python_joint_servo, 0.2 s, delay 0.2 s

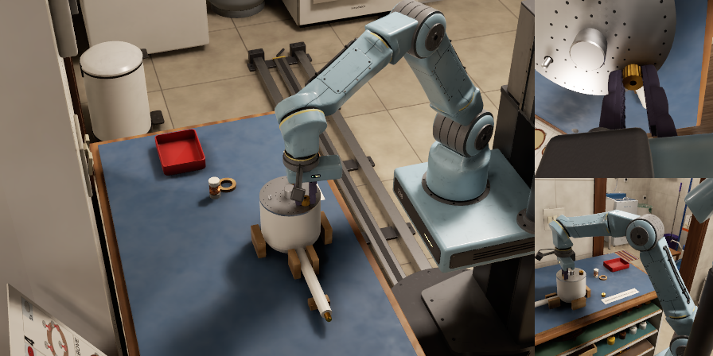R joints -28 26 0 81 -26 87 100, 532 251 1037, 0 0 -100, -99 13 0, 16. Torso joints 427. Camera 911 1550 2172, -18 -76 -62, -97 26 -3
arm.servo_j([-0.485, 0.457, 0.007, 1.406, -0.446, 1.517, 1.751])
arm.gripper.move(0.016)
torso.move(0.427)

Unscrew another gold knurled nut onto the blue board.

arm.servo_j([-0.380, 0.466, 0.182, 1.399, -0.528, 1.525, 0.949])
arm.gripper.move(0.000)
